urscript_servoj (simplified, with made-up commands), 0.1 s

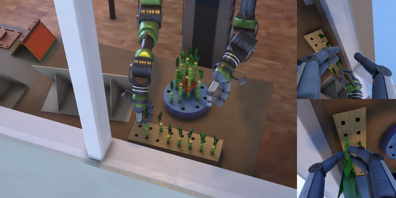R joints -18 34 69 -5 -62 -157, 710 -1 191, 0 18 -98, -100 1 0, 6, tips 0 -13 145, 12 12 146, -12 9 147. L joints 10 20 115 27 -67 153, 684 257 388, 54 -7 -84, 78 -33 53, 34, tips 0 26 145, 12 -24 146, -12 -25 147. Torso joints 682. Base. Camera 1700 464 1602, -59 -27 -76, -39 92 -2
right: servoj([-0.3129, 0.5951, 1.1970, -0.0812, -1.0773, -2.7455])
right: rq_move(244)
right: set_thumb([0.000, -0.013, 0.145])
right: set_index([0.012, 0.012, 0.146])
right: set_middle([-0.012, 0.009, 0.147])
left: servoj([0.1735, 0.3452, 2.0143, 0.4741, -1.1714, 2.6668])
left: rq_move(187)
left: set_thumb([0.000, 0.026, 0.145])
left: set_index([0.012, -0.024, 0.146])
left: set_middle([-0.012, -0.025, 0.147])
set_torso([0.682])
set_base([0.000, 0.000, 0.0000])

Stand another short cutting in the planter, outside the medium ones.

right: servoj([-0.3073, 0.5249, 1.3305, -0.0571, -1.1384, -2.7968])
right: rq_move(249)
right: set_thumb([0.000, -0.012, 0.145])
right: set_index([0.012, 0.011, 0.146])
right: set_middle([-0.012, 0.007, 0.146])
left: servoj([0.1735, 0.3447, 2.0155, 0.4739, -1.1718, 2.6671])
left: set_index([0.012, -0.025, 0.146])
left: set_middle([-0.012, -0.025, 0.146])
set_base([0.000, 0.000, 0.0001])
